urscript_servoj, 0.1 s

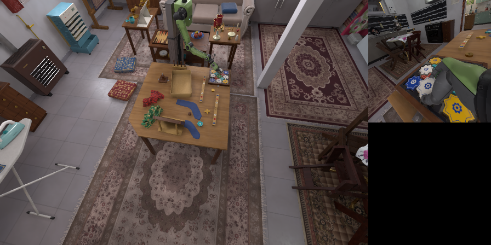R joints 24 9 61 -30 68, 692 -240 64, 55 42 -72, 62 -78 1, 32, tips 15 15 124, 15 79 125, 6 45 63, -10 43 55. Torso joints 752. Base. Camera 1081 -1828 1482, -26 42 -87, 88 48 -3
servoj([0.4136, 0.1565, 1.0729, -0.5275, 1.1789])
rq_move(169)
set_thumb([0.015, 0.015, 0.124])
set_index([0.015, 0.079, 0.125])
set_middle([0.006, 0.045, 0.063])
set_ring([-0.010, 0.043, 0.055])
set_torso([0.752])
set_base([0.000, 0.000, 0.0000])

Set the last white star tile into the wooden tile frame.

servoj([0.4225, 0.1511, 1.0287, -0.4862, 1.1644])
rq_move(209)
set_thumb([0.016, 0.033, 0.121])
set_index([0.016, 0.062, 0.122])
set_base([0.000, 0.000, 0.0002])
